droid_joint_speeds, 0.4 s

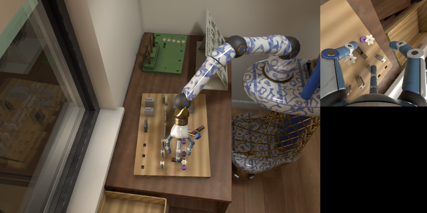R joints -28 63 22 61 15 38 -6, 535 522 111, 0 58 -82, 87 41 29, 84, tips 0 -50 147, 43 25 146, -44 25 147. Torso joints 548. Base. Camera 490 1153 1299, 11 -60 -79, -99 -14 -4

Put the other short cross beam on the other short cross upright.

[-0.01, 0.05, 0.01, -0.03, 0.00, -0.01, -0.01, 0.41, 0.000, 0.000, 0.000, 0.000, 0.000, 0.000, 0.000, 0.000, 0.000, 0.000, 0.000, 0.000, 0.000]
